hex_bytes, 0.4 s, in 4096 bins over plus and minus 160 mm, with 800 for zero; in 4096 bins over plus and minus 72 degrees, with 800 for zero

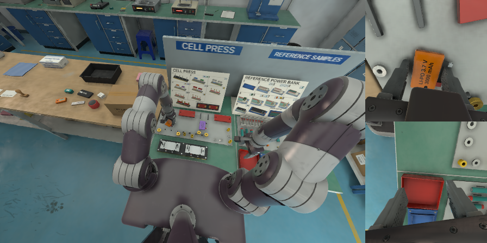R 337 647 217, 1 100 0, -10 0 100, 67. L -98 797 494, 0 100 0, 85 0 -52, 58. Base. Camera 1637, 0 85 53, 100 0 0

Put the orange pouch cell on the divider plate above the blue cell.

80080080080080080048980C80480680080080086B800800800
